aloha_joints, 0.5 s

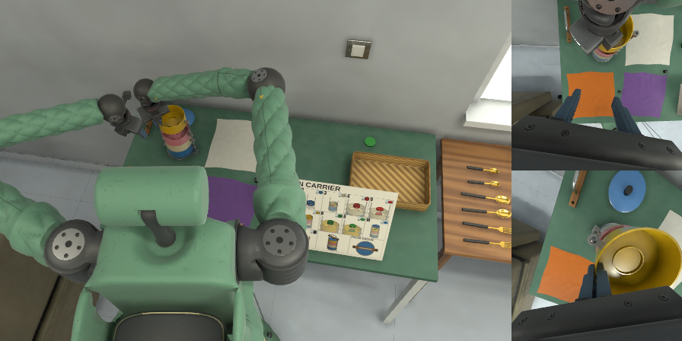R joints 88 0 -112 76 -86 68 44, 776 240 209, 0 0 -100, 52 -86 0, 3. L joints 95 64 -107 129 74 -69 46, 642 272 348, 23 -9 -97, -38 -93 0, 56. Torso joints 888. Base. Camera -306 -233 1672, 51 5 -86, 2 -100 -5
[1.666, 1.117, -1.860, 2.246, 1.285, -1.209, 0.795, 0.51, 1.541, -0.003, -1.952, 1.319, -1.508, 1.185, 0.773, 0.03, 0.888, 0.000, 0.000, 0.000]

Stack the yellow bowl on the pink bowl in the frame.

[1.666, 1.117, -1.860, 2.245, 1.285, -1.209, 0.795, 0.51, 1.535, -0.004, -1.956, 1.315, -1.513, 1.181, 0.773, 0.00, 0.888, 0.000, 0.000, 0.000]
